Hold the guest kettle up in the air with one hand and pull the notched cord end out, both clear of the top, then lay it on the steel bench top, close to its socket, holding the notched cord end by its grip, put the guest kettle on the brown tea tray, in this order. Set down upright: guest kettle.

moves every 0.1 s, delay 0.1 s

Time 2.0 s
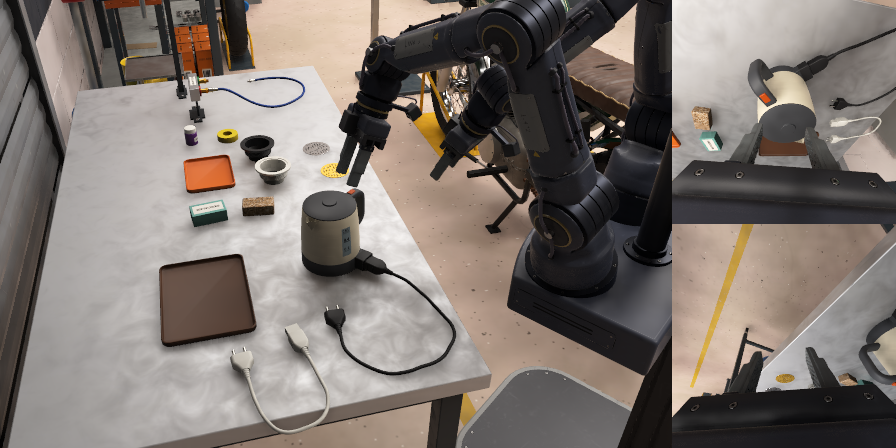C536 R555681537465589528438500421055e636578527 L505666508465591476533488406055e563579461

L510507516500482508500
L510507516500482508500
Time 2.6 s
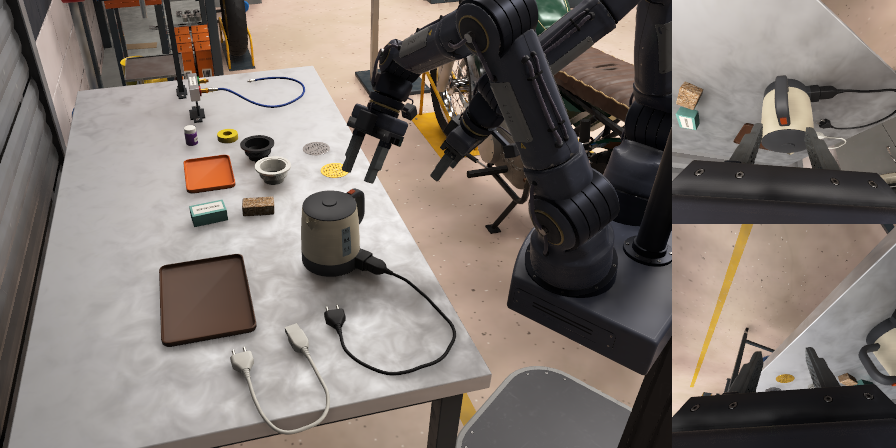C536 R555681537464589528438500421055e636578526 L510671518463584460568495426055e559581478

L508505510500489505500
L506503507500492503500
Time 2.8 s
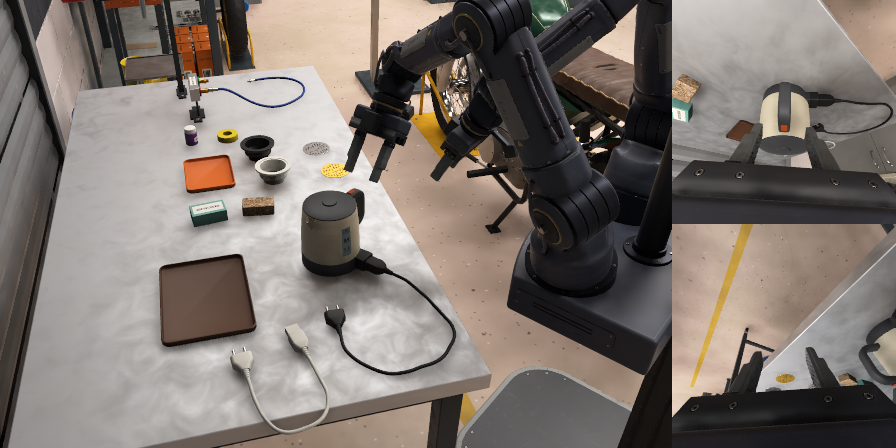C536 R555681537464589528438500421055e636578526 L512673520463582456575498434055e558583483

L504501504500495502500
hold
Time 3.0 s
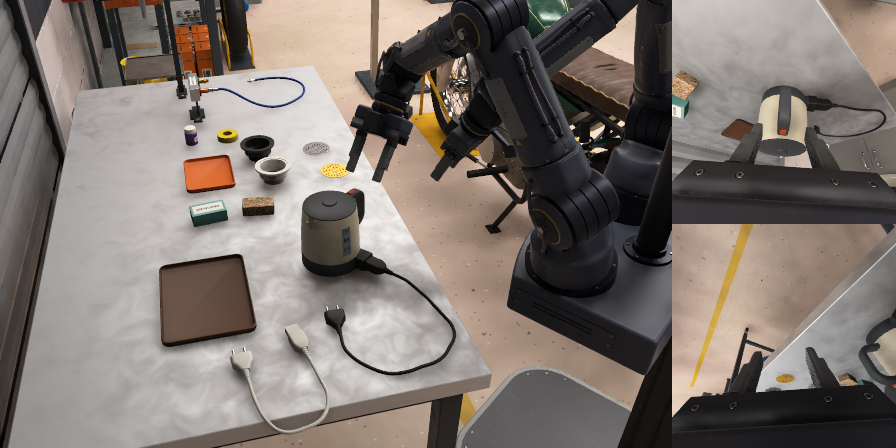C536 R555681537464589528438500421055e636578526 L513673521464581454578500438055e558584486

L501499500
hold
hold
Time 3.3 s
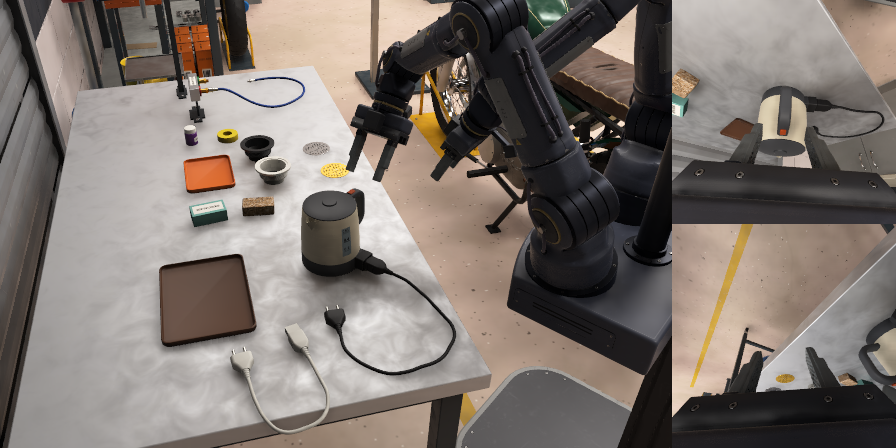C536 R555681537464589528438500421055e636578526 L513673522464581454579500438055e558584487

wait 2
R502499500 L502499500
hold
L502498500
